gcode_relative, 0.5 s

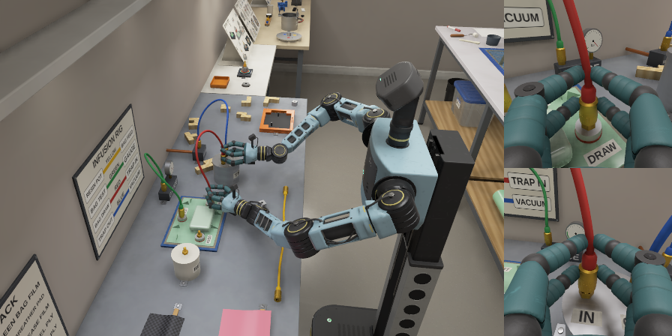R 636 -267 1049, 100 9 -1, 9 -99 9, 2, tips 18 -6 131, 19 12 131, -19 15 130, -19 -15 130. L 660 -98 978, 87 -49 1, -49 -87 -1, 2, tips 18 9 131, 19 -10 131, -19 -14 130, -19 16 130. Base. Camera 349 1149 1986, 10 -81 -57, -99 -12 0

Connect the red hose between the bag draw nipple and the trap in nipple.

T1 G91 G1 X-1.2 Y0.2 Z-3.4 A0.0 B-0.2 C-0.1 S0.0
T2 G91 G1 X-0.7 Y1.1 Z-2.7 A0.0 B0.0 C0.0 S0.0
